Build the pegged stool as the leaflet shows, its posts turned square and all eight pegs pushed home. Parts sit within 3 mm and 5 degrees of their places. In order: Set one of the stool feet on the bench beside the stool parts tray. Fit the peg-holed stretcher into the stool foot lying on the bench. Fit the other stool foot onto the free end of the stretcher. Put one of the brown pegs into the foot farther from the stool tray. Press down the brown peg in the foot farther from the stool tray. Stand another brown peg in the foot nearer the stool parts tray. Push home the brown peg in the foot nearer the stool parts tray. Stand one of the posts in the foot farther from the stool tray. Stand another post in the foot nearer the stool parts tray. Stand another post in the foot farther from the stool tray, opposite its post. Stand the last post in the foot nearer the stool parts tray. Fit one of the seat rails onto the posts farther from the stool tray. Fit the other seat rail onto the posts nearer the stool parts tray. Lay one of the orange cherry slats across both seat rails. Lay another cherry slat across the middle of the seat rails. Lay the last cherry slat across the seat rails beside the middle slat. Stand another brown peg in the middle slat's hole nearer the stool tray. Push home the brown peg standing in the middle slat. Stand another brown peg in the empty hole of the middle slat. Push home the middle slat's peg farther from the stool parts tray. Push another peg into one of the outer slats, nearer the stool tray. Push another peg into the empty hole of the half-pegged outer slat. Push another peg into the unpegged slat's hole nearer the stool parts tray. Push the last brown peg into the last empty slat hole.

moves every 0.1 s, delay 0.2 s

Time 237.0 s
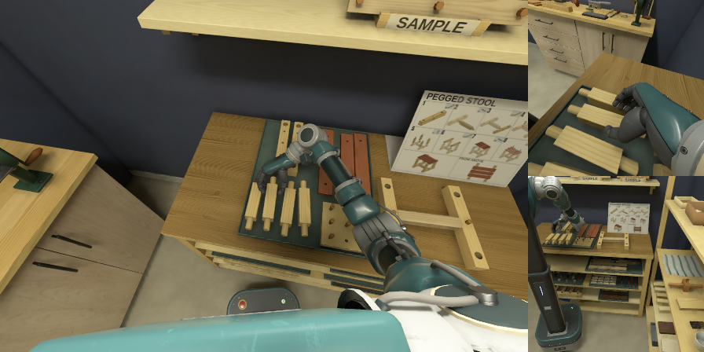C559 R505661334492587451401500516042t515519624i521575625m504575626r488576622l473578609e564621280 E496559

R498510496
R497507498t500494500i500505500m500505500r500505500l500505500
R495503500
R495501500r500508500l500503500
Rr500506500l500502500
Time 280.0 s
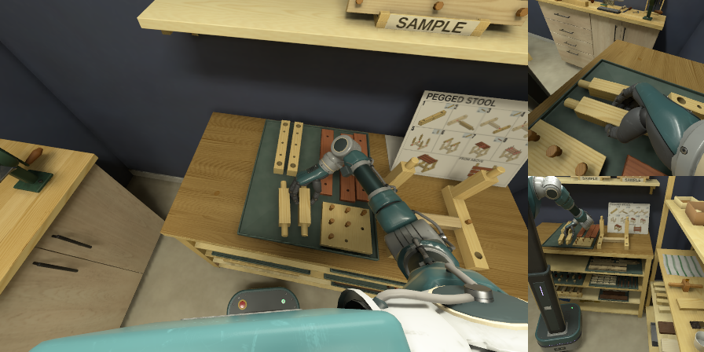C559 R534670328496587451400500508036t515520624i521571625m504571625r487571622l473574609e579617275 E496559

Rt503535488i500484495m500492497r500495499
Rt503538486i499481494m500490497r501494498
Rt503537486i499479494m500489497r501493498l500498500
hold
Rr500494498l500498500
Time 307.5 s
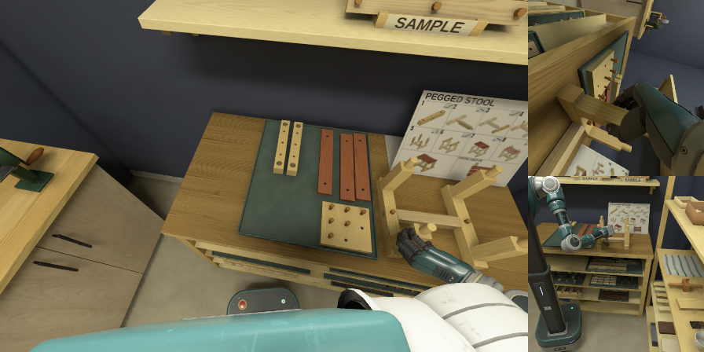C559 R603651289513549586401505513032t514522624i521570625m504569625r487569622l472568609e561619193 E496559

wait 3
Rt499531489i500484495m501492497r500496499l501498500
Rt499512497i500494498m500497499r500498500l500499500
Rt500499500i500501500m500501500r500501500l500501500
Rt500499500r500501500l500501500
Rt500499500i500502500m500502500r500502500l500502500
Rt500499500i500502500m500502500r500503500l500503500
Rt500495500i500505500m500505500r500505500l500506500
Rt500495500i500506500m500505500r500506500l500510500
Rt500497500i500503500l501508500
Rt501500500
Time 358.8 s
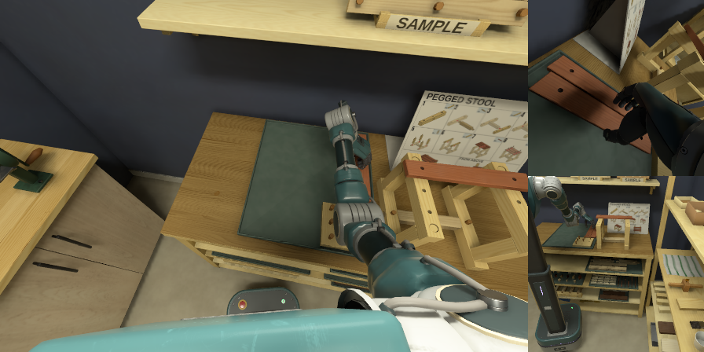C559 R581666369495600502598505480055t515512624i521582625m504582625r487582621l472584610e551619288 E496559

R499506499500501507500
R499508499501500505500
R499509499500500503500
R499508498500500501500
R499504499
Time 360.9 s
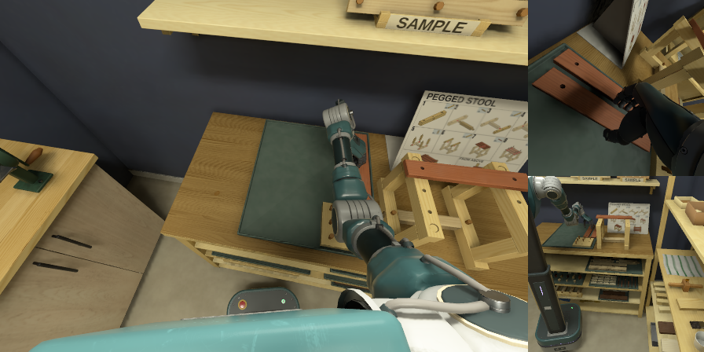C559 R577666370493600500598507479055t515512624i521582625m504581626r487582621l472584610e550618290 E496559

R499497498500500496500
R499498499500500498500
R499499499
hold
hold
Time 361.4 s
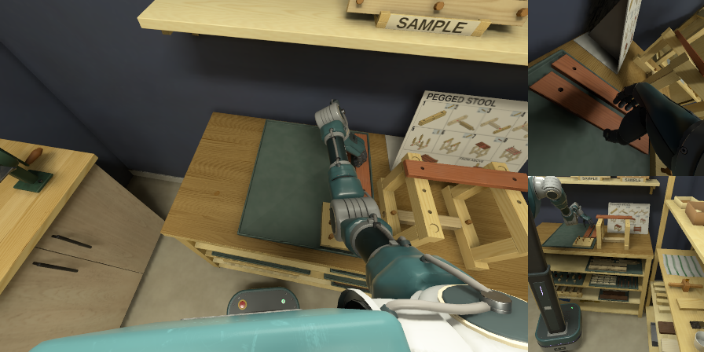C559 R577664370503600499598497479055t515512624i521582625m504581626r487582621l472584610e549617291 E496559

R500507498500501500500
R501516498
R501520498500501500500
R501519499500501500500
R500515498
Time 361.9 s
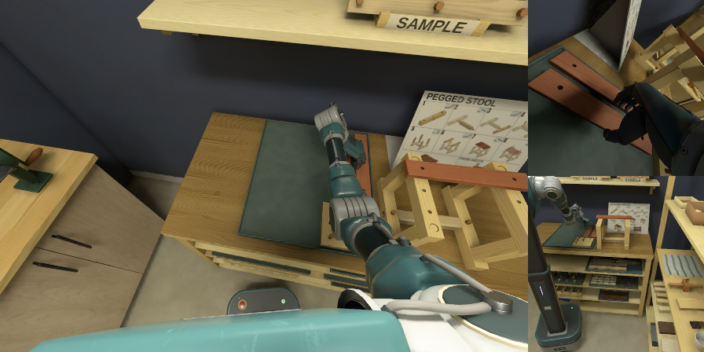C559 R578669370503600498598497478055t515512624i521582625m504581626r487582621l472584610e549617291 E496559

R499512498
R499507498
Rm500500499
hold
Rt500503500i500497500m500497500r500497500l500499500
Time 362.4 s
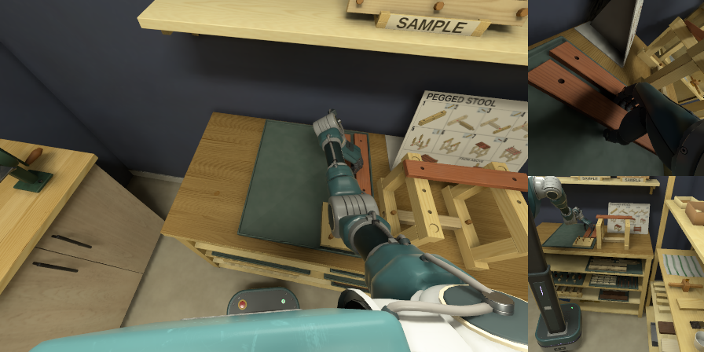C559 R578675370503600498597497477055t515512624i521582625m504581626r487582621l472584610e548616292 E496559

Rt500505500i500495500m500496500r500495500l500497500
Ri500495500m500495500
Rt500499500i500495500m500499500r500495500l500497499
Rt500507499i500497500m500499500r500499500l500495499
Rt501520497i500492499m500496499r500498500
Rt502532493i500487498m500493499r500497500l500497500
Rt502532492i500485497m500492498
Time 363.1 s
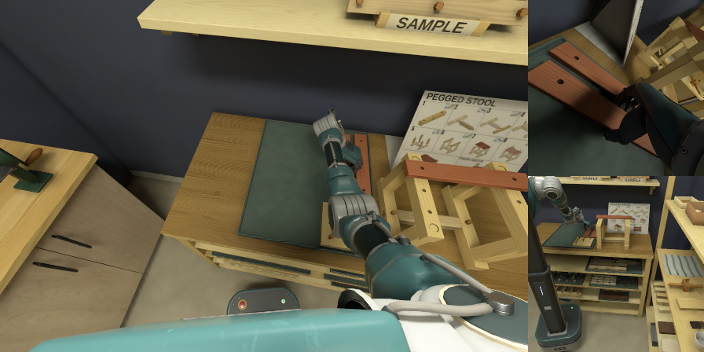C559 R578675370503600498597497477050t515513625i521577626m504578625r487577621l473579609e548616292 E496559

Rt502533491i499482496m500490498r500495499l500498500
Rl500498500
Rr501495499l500498500
hold
hold
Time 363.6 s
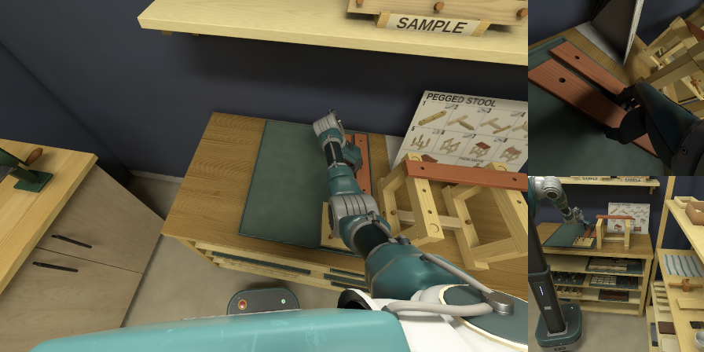C559 R578675370503600498597497478046t516517624i520578625m504578625r487578621l473575609e548616292 E496559

R499489499
R499478499
R499468499
R498464498500499500500
R494462498501494499500
R490463497501489498500
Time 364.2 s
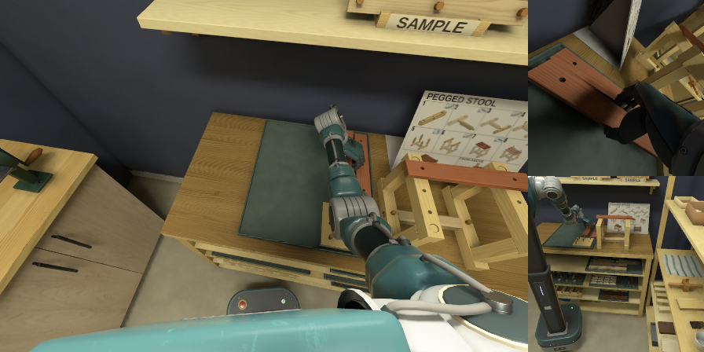C559 R578668369503600498597497477046t516517624i520578625m504578625r488578621l473574609e549617291 E496559

R486467495501484498500
R485470495502482498500t500532492
R484473495502481498500
R484474494502481498500e512507486
R484474494502481497500
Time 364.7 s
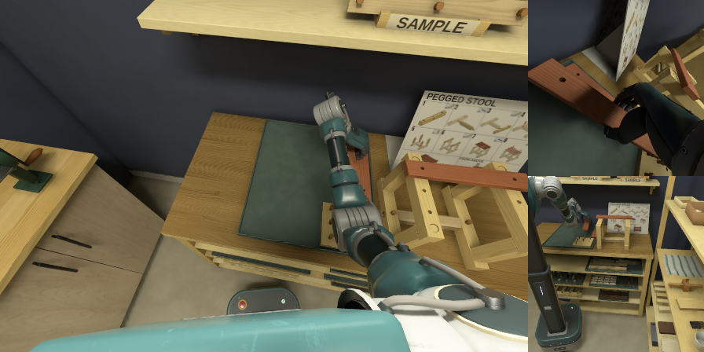C559 R573652368505600501600495497046t516517624i520578625m504578625r488578621l473574609e551621285 E496559

R485474494502481497500
R485474495502481498500
R484474494502481498500
R484474494502481498500
R484473494502481498500
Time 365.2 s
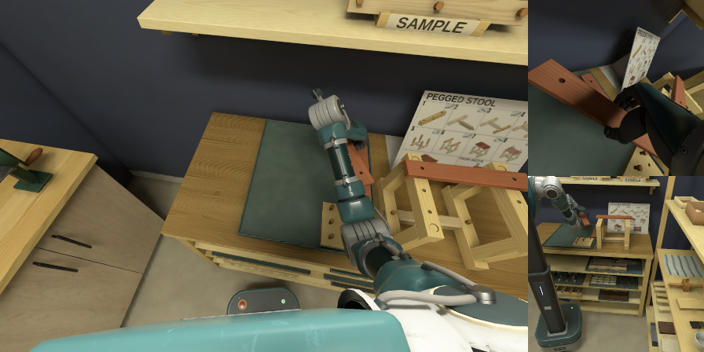C559 R566639366508599507595490529046t515516625i520577625m504578625r488578621l473574609e557624279 E496559

R485473495502481498500
R485474494502481497500
R485474494502481497500e515496498
R485473494502482498500
R485473495502482498500
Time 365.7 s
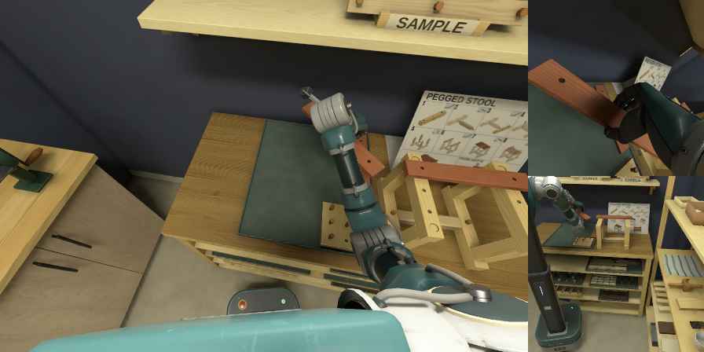C559 R559626364509599513580485558046t515516625i520577625m504578625r488578621l473574609e562624275 E496559

R485473495502481498500
R486474495502482498500
R487476495501483498500
R489482495501487498500
R492487496501490499500
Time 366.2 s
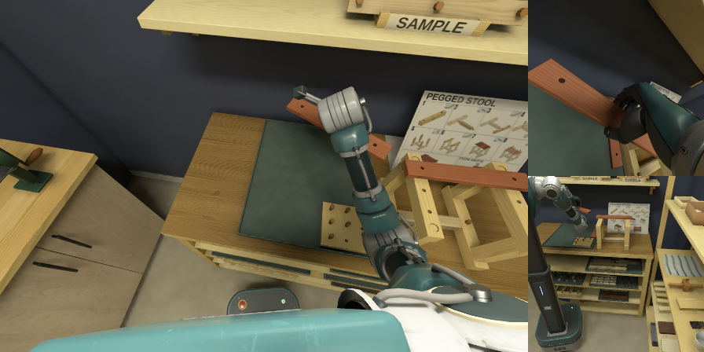C559 R552613363508598520557479580046t515516625i520577625m504578625r488578621l473574609e568622276 E496559

R495492497
hold
hold
hold
B500499496
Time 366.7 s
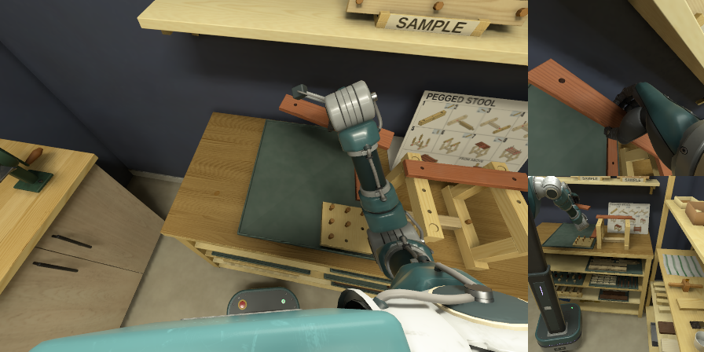C559 R549607361507597522544477587046t515516625i520577625m504578625r488578621l473574609e570621277 E496559

B501495483
B502490465
B503485447
Rt500532491i501483497r500496500 B504482435
B504480429
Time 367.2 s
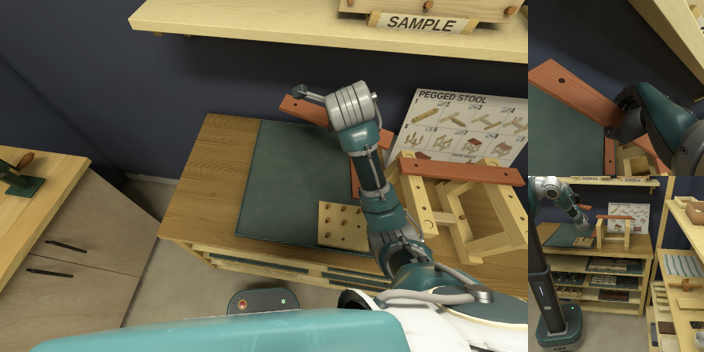C559 R550607361507597522544477587046t515516625i520577625m504578625r488578621l473574609e571621276 E496559

B504480429
B504482436
B503486449
R497499499 B502491466
hold
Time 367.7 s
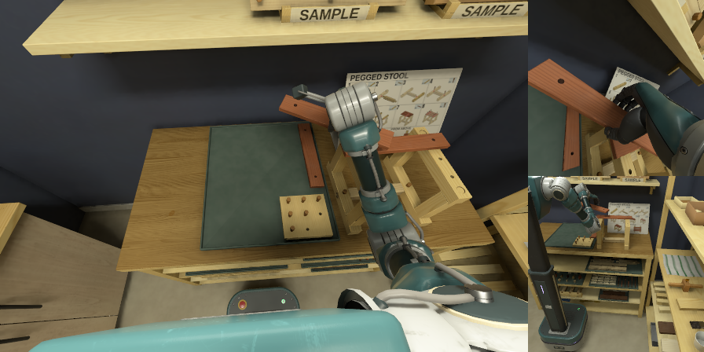C559 R549608361507597522544478587046t514516625i522577625m504578625r487578622l473574609e569621276 E496559

hold
hold
hold
hold
hold
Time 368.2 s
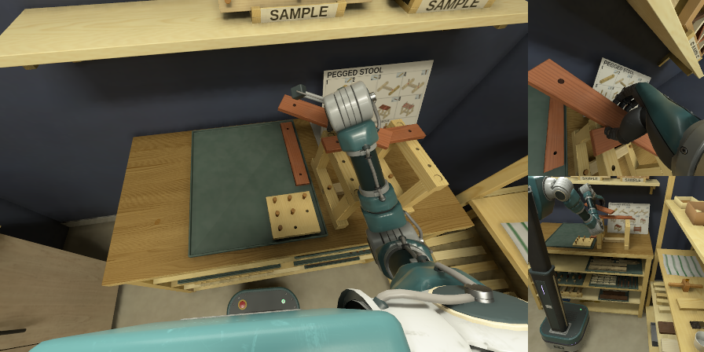C559 R549608362507597522544478587046t514516625i522577625m504578625r487578622l473574609e570621277 E496559

hold
hold
hold
R507501494500496500500
R517503488500492499500
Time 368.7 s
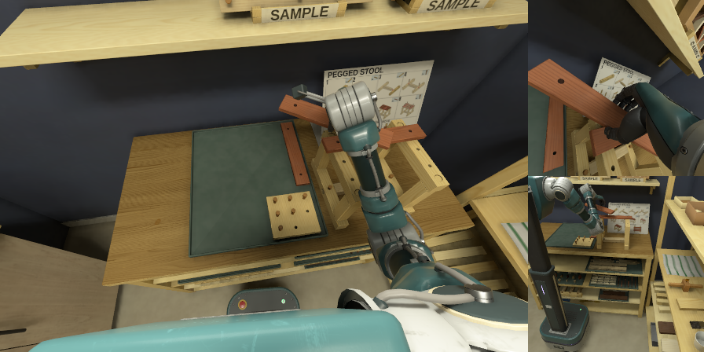C559 R549608362507597522544478587046t514516625i522577625m504578625r487578622l473574609e570621276 E496559

R530505481501487499500t502532491i499483497r500495499
R536506477501484499500
R540507475501481499500
R540508475501480499500
R541508475501480499500
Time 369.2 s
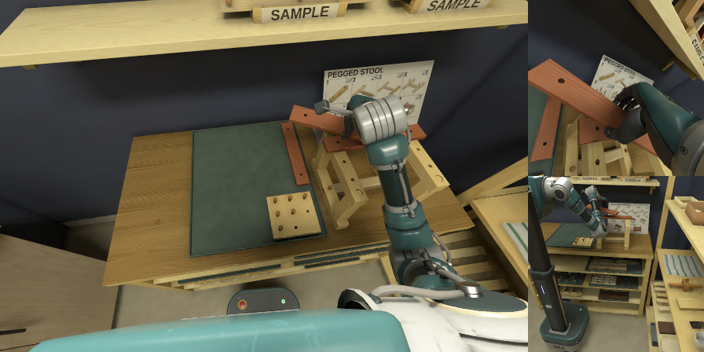C559 R560610356504597523530477593046t515517625i521578625m504578625r487578622l473574609e581621264 E496559

R541508475501481499500
R539508477501482499500e521484454
R536509481501483499500e514487463
R526510491501487499500
R515510500501492499500
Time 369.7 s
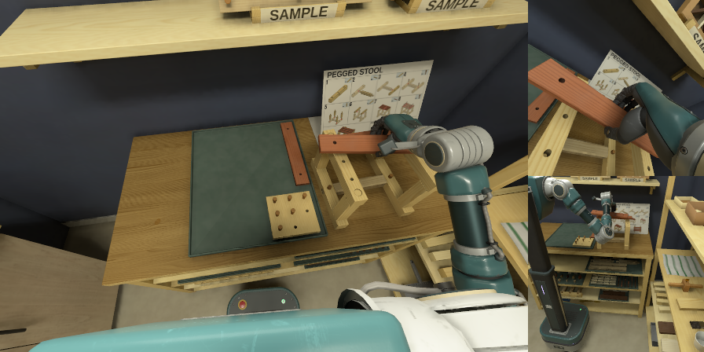C559 R580614344498597525496475597046t515517624i521578625m504578625r487578622l473574609e597614238 E496559

R504508503
hold
hold
hold
hold
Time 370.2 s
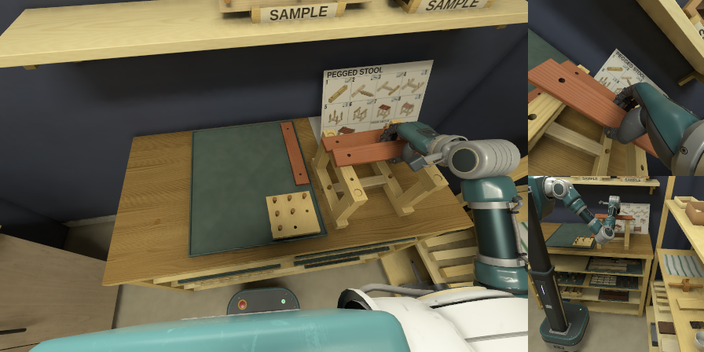C559 R587619343496596526484473595046t515517624i521578625m504578625r487578622l473574609e599611232 E496559

hold
R499501503499499499500
R500504506499498499500
R500506505
R499507502500499499500
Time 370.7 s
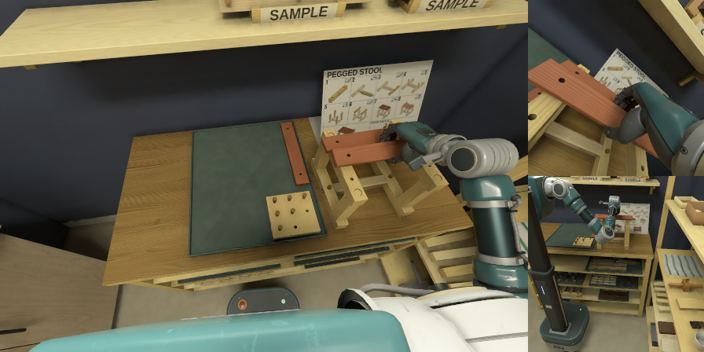C559 R587619344496597525483474595046t515517624i521578625m504578625r487578622l473574609e599611233 E496559

R498504499
hold
hold
hold
hold
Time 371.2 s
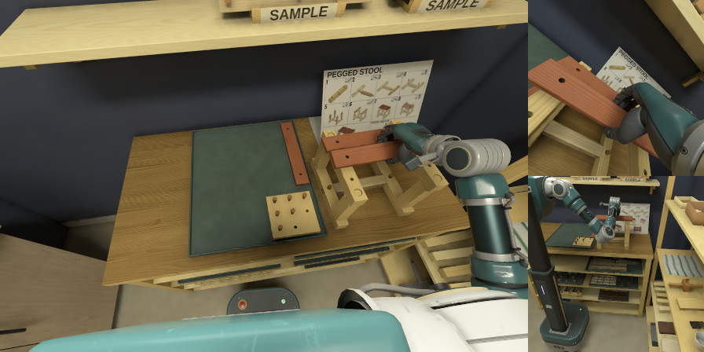C559 R587622345497597525481475595046t515517624i521578625m504578625r487578622l473574609e599611234 E496559

R499501499
R500503499
R499504499
R499503499
hold
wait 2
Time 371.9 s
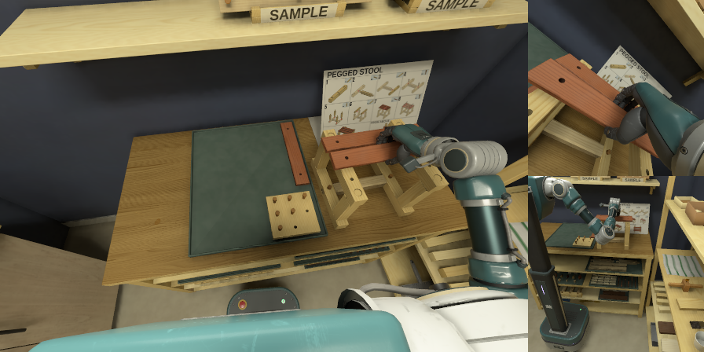C559 R588624345497597525481475595046t515517624i521578625m504578625r487578622l473574609e599612233 E496559

Rt500516497i500491499m500495499r500497500
Rt500501500i500499500m500499500r500499500
Rt500499500i500501500m500501500r500501500l500501500
Rt500499500i500502500m500502500r500502500l500502500
Rt500499500i500503500m500503500r500503500l500503500
Rt500498500i500503500m500503500r500503500l500504500
R499494499t500497500i500501500m500501500l500504500
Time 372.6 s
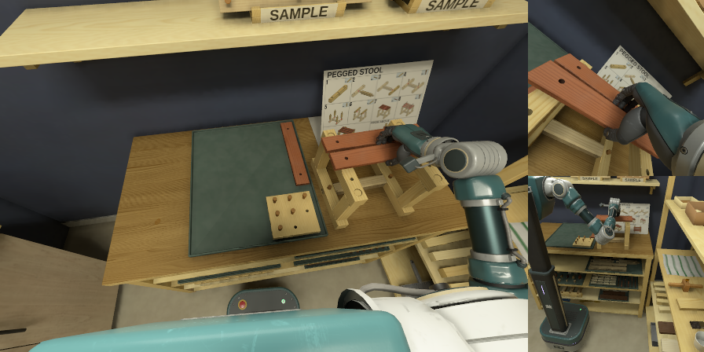C559 R588624345497597525481475595051t515514625i521580626m504580625r487579622l473575609e599612233 E496559

R499485500500502500500t500498500i500499500m500499500r501500500l500506500
R500478501501506501500t500498500i500501500m500501500r500501500l500506500
R500477501501512501500t500499500i500501500m500501500r500501500
R499479501501516501500t500500499i500501500m500501500
R498481501501518501500t500501500
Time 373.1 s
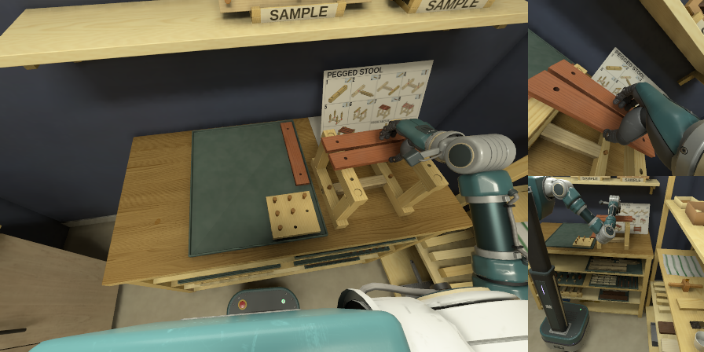C559 R588618346497597526487474596055t515511625i521581626m504581625r487582622l473583609e600611235 E496559

R498482502501518501500
R499483502501517502500
R499485501501514501500
R499488500501511501500
R499492500501507500500
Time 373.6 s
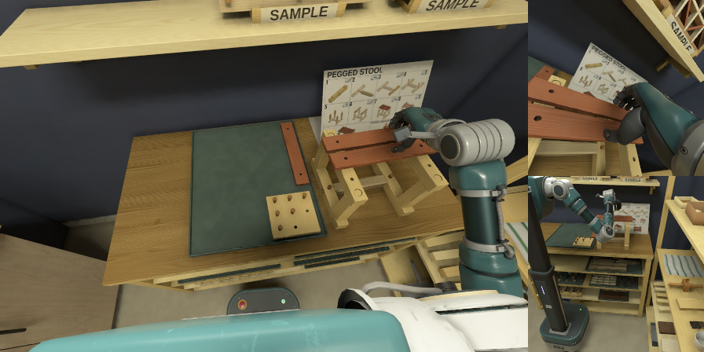C559 R588609347502596527516473595055t515512625i521582626m504582625r487582622l473584609e597613241 E496559

hold
hold
hold
B500504504
B500515514
B499531529
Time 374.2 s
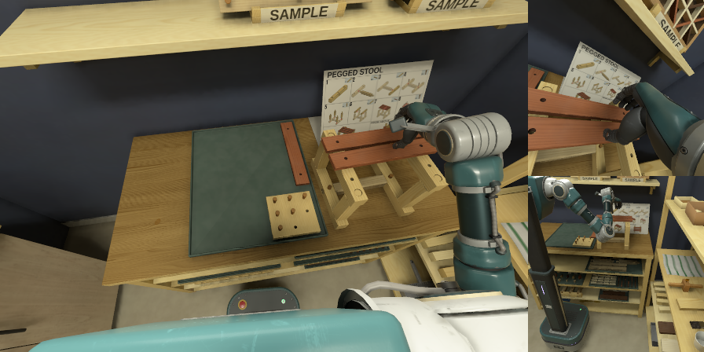C559 R588606347504596528524472593055t515512625i521582626m504582625r487582622l473584609e596614244 E496559

R494498499 B498546543
B497557553
B497563558
B496562558
B497556552
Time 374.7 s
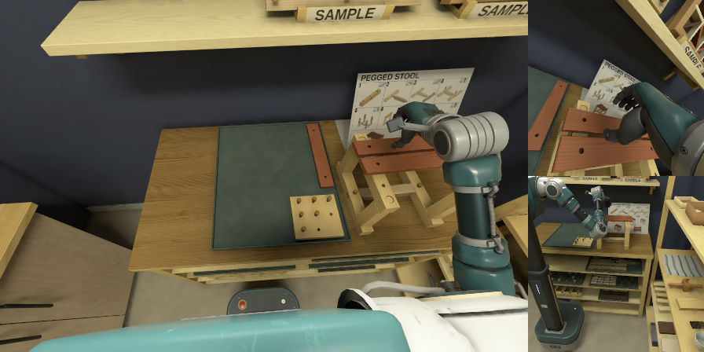C559 R587606347504596528524472593055t515512625i521582626m504582625r487582622l473584609e595614244 E496559

B497544542
B499529527
B499512512
hold
hold
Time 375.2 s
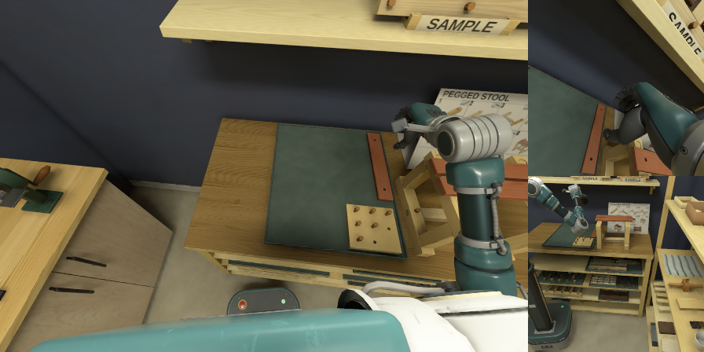C559 R590606347505596528524472593055t515512625i521582626m504582625r487582622l473584609e599614243 E496559

hold
hold
hold
hold
hold
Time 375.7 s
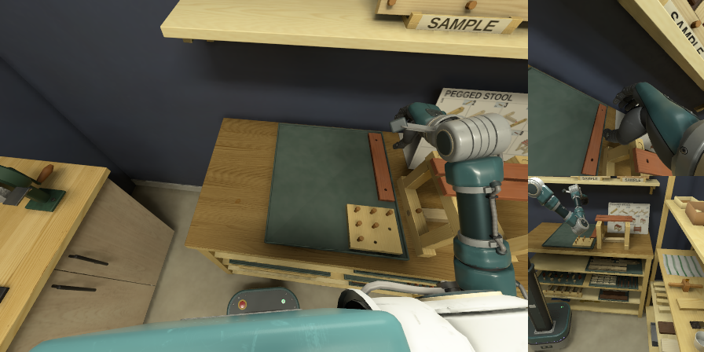C559 R588607347504596528524472593055t515512625i521582626m504582625r487582622l473584609e596614244 E496559

hold
hold
hold
R501504501500504500500
R504509503499508501500
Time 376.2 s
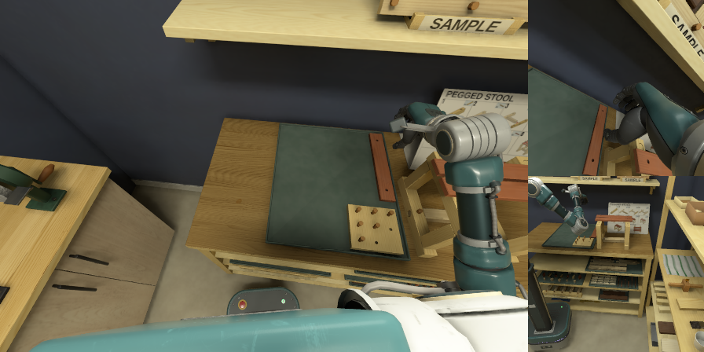C559 R588607347504596528524472593055t515512625i521582626m504582625r487582622l473584609e596614244 E496559

R507517506498513502500
R509521508498517502500
R510524510498519502500
R511524510497520503500
R512524510497520503500
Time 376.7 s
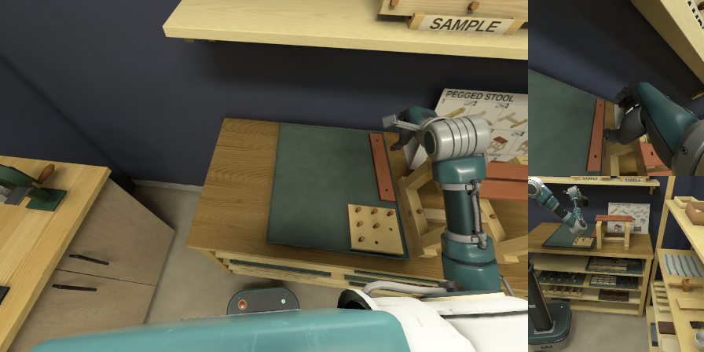C559 R591613349506597525539475588055t515512625i521582626m504582625r487582622l473584609e593617247 E496559

R512524509498520502500
R512524509498520502500
R511524510498520502500
R512524510497520503500
R512525510497520503500
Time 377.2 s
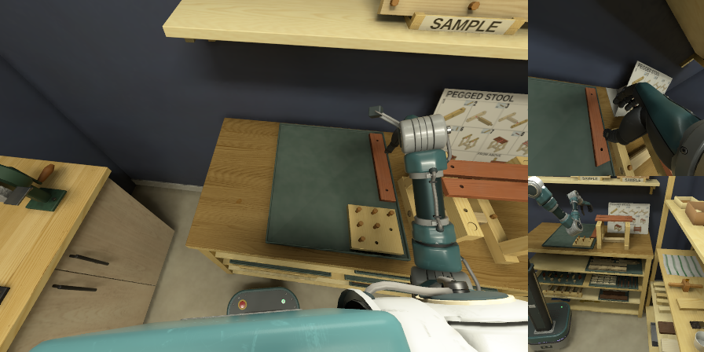C559 R598625354508598518568481571055t515512625i521582626m504582625r487582622l473584609e584622254 E496559

R512524509497520502500e488500522
R512524510498520502500
R513523509498520502500
R513524510498520503500
R512524510497520503500
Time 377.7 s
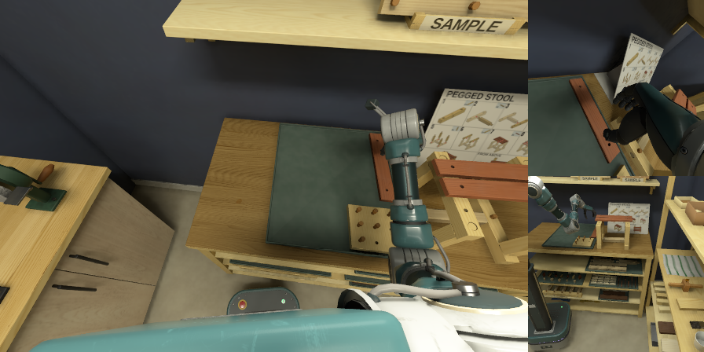C559 R604638360508599510589488543055t515512625i521582626m504582625r487582622l473584609e577623265 E496559

R512524509497520502500
R512524509498520502500
R513524509498520502500
R513525509498519503500
R512525508498517502500
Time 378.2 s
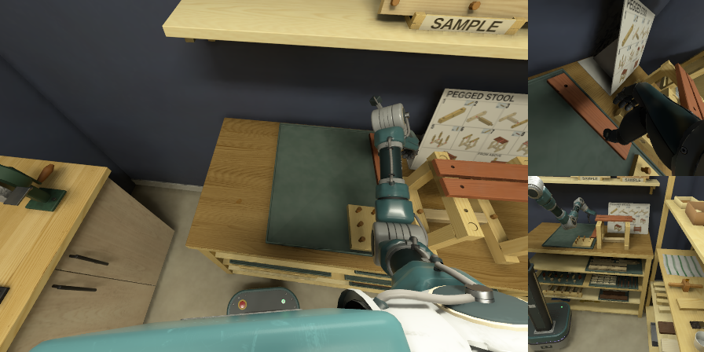C559 R611650365505600502599495511055t515512625i521582626m504582625r487582622l473584609e570620278 E496559

R508525505499512501500
R504522502499507500500
R500514499
R499505498500501500500
hold
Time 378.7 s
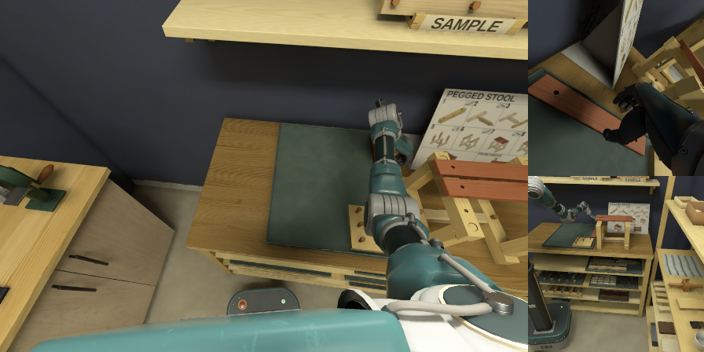C559 R616663368502600498599498486055t515512625i521582626m504582625r487582622l473584609e567612290 E496559

hold
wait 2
R500498499
hold
R500498499
R499498499
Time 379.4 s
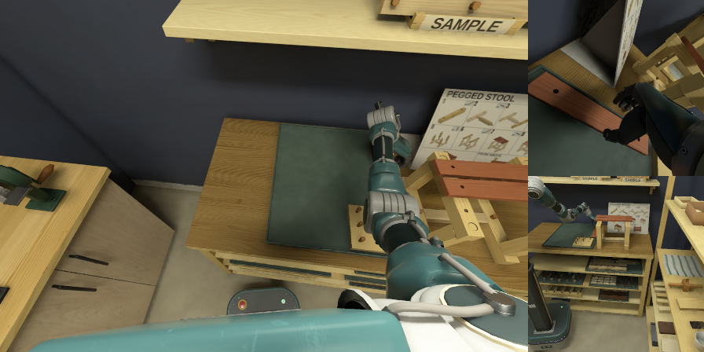C559 R616665368501600498599498485055t515512625i521582626m504582625r487582622l473584609e566612291 E496559

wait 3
R498507500
R497515500501500499500
R496519500
R497517500
R495511500
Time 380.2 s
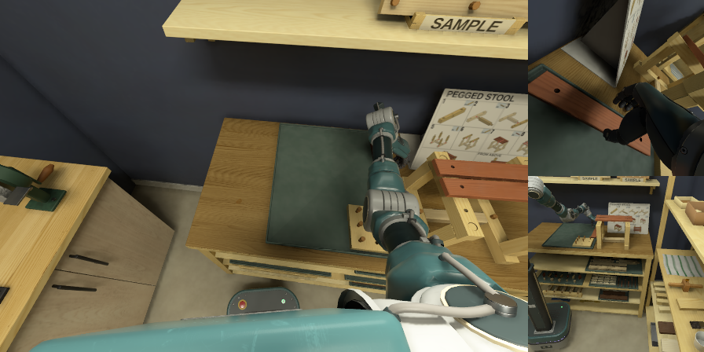C559 R615668369502600498599498485055t515512625i521582626m504582625r487582622l473584609e566611292 E496559

R492506499
R489502500
R489501500
R492503500
R496504499
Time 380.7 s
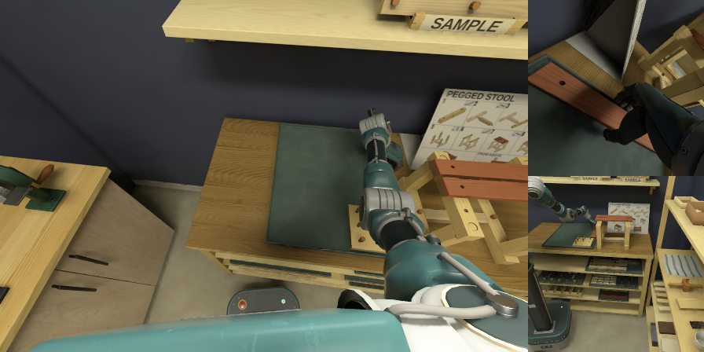C559 R613673370502600499599497485056t515512625i521582626m504583625r487582622l473584609e564611293 E496559

Ri500499500
R499500498m500498500
Rm500499500
Rt500505500i500495500m500495500r500495500l500494500
Rm500495500
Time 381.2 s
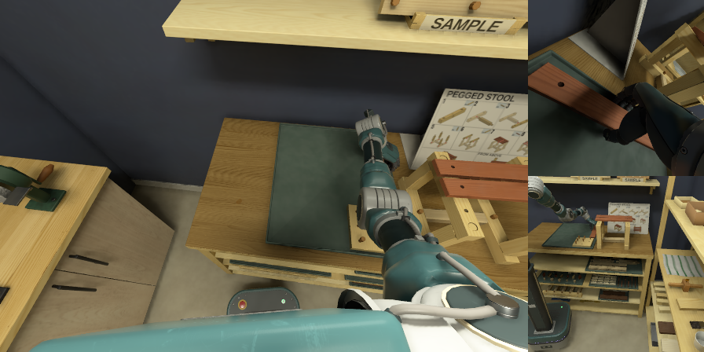C559 R611675370502600499599498485055t515512625i521582626m504582625r487583622l473584609e563611293 E496559

Ri500495500m500499500r500495500l500494500
Rt500501500i500499500m500499500r501500500l500496500
Rt500513498i500494499m500497499r500499500
Rt501525495i500488498m500493498r500497499
Rt502533492i500484497m500491498r500496499
Rt502531492r500495499
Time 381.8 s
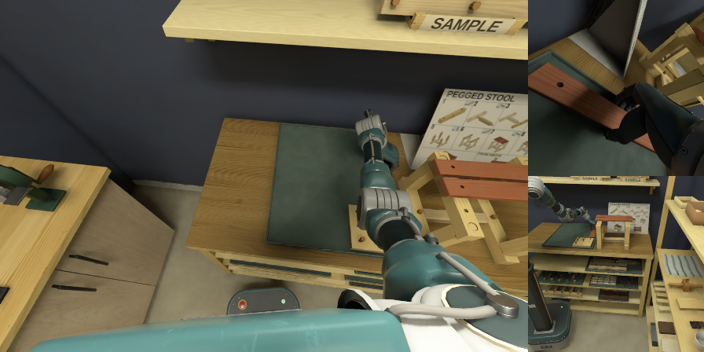C559 R611675370502600499599498485048t515515625i521578625m504579625r487580622l473576609e563611293 E496559

Rt502532492i499482497m501489498l500498500
hold
Ri499482496l500498500
Rt502532491
hold
R499497499
R499488499
R499477499
R499468498
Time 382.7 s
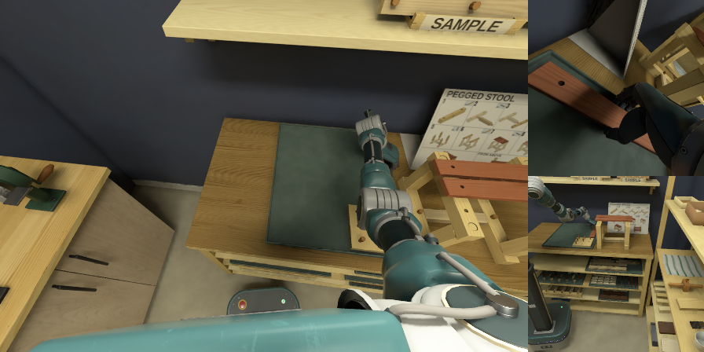C559 R611675370502600499599498485046t516516624i521577625m504578625r487579621l473574609e563611293 E496559

R497464497500498499500
R491464495500493499500
R483467493501487498500e505514480
R477473489501483498500e506517474
R475476488501481497500t500532491
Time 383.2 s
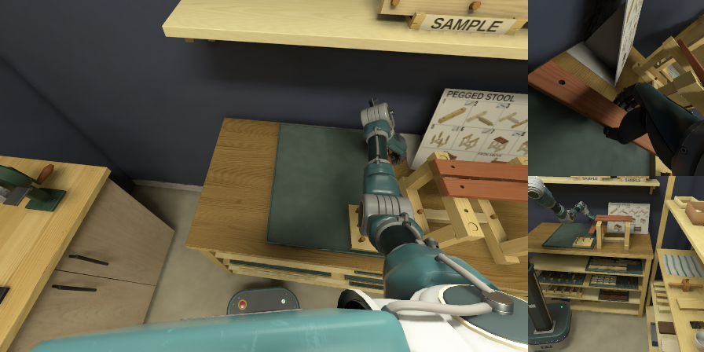C559 R610660369503600499599497488046t516517624i521577625m504578625r487579621l473574609e564614289 E496559

R475479488500481497500
R476480489501481497500
R476480489501481497500
R476480488501480497500
R476479488501480497500
